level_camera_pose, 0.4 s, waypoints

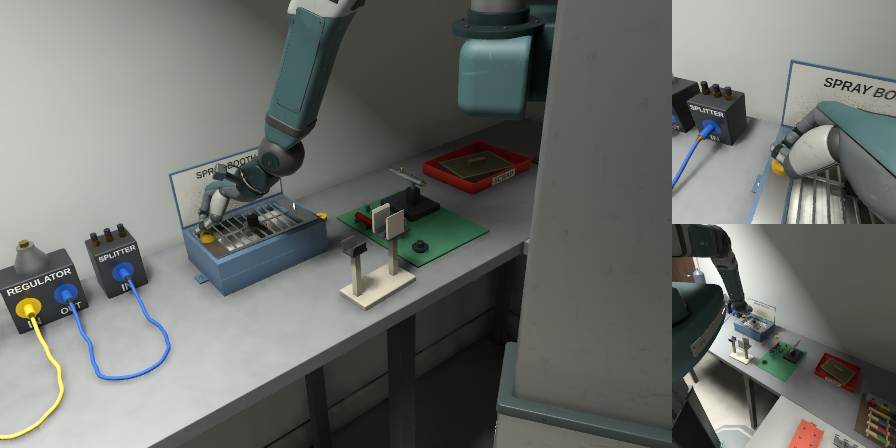R -278 502 878, -48 84 -27, -50 -1 87, 0, tips 26 53 116, 16 57 124, 7 45 63. Camera 590, -3 49 87, 100 7 0
R430625469452584473450499587000t500500500i500500500m500500500

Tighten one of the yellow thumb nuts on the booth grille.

R433626470433569474463500593000t493502499i504480490m500499500
